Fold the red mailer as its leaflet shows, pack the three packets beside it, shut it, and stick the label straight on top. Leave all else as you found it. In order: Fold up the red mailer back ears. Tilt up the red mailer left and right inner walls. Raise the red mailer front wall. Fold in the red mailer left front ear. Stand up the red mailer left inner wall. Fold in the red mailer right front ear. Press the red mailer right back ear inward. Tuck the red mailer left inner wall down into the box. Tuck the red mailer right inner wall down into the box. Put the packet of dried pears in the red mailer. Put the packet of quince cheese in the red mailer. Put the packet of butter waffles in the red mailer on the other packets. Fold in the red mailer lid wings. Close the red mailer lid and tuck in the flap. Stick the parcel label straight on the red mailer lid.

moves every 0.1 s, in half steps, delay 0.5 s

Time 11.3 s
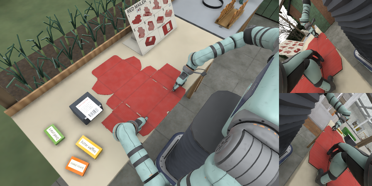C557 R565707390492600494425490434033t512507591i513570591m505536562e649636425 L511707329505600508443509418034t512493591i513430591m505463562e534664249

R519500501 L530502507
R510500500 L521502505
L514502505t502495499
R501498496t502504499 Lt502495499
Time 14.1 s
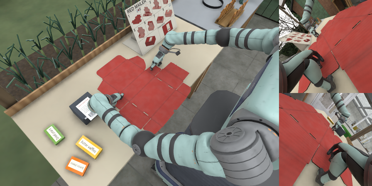C557 R534707428489599496428490432031t512509591i513570591m505536562e613637420 L478707363501599511445510417031t513491591i513430591m505463562e513650291

R496498495495500497500t501500500 L508500503497500493500
R494496491492500494500 L513498509495500489500
R494496488 L513498512
R494496488498500499500 L511498508
R495494489 L511496505
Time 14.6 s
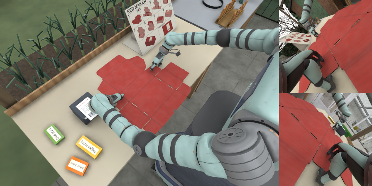C557 R534708428489599497428490432031t512509591i513570591m505536562e613637420 L478707363500599511445510417031t513490591i513430591m505463562e513650291

R497492493 L508494503501500498500t501497499
R499490494498500503500t501503499 L506492502503500495500t501496499
R499488494494500505500t501504499 L504488501506500495500
R499484494491500509500t501505498 L506484499509500494500t501495498
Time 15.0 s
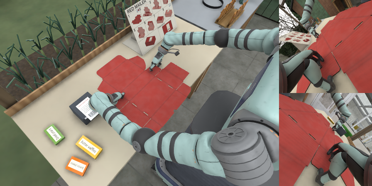C557 R532707427493600493427490432033t513507591i513570591m505536562e611636419 L480707365504600509445510417034t512494591i513430591m505463562e513649294

R497478493490500510500t500505498 L506480499512498494500t501494498
R499476492490500510500t500506498 L506478502513498492500
R497474490492500511500 L509474504511500491500t501494498
R494472488494502508500t500506497 L511472508
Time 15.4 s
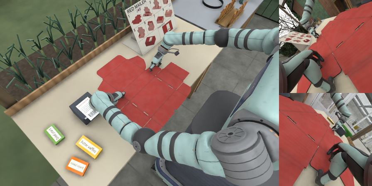C557 R532706427492599492427488432034t513506592i513570591m505536562e611637419 L480706365506599510445512417035t512494592i513430591m505463562e513649293

R490472483 L513472512
R486474478503500495500t500506497 L518474516496500502500t500494497
R481476474508500489500t500505498 L522476521490500507500
R477478471511500488500 L524480525486500510500
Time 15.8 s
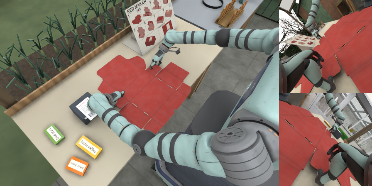C557 R532702427485598486429479433033t513507592i513570591m505536562e614637420 L480702365511598518446521418033t513493592i513430591m505463562e513649291

R473482469512498487500e474470506 L526484529484500508500
R472488467512498484500 L527490531484500508500t501498499
R472494467510500485500t500501499 L528494533484500508500t502500499
R473498466511500488500t500499499 L528500533484500508500t501501500
